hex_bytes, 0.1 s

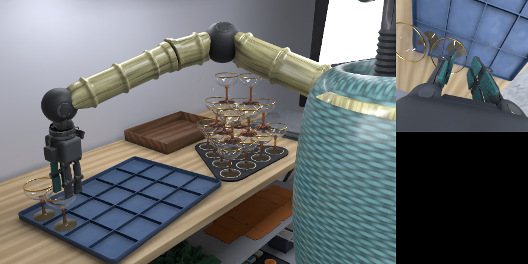R -367 494 976, -8 100 6, 82 10 -57, 36. Camera 631, -1 34 94, 100 3 0

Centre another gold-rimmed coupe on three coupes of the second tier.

80080585E800800800AE9
